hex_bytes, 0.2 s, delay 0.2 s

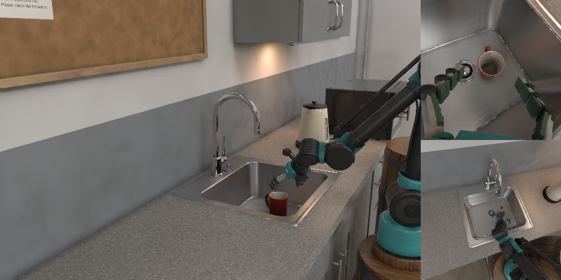R 283 625 1463, -20 77 61, 95 0 31, 104. Camera 782, -1 28 96, 100 3 0

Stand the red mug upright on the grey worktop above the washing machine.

7C48109867F68008091A3
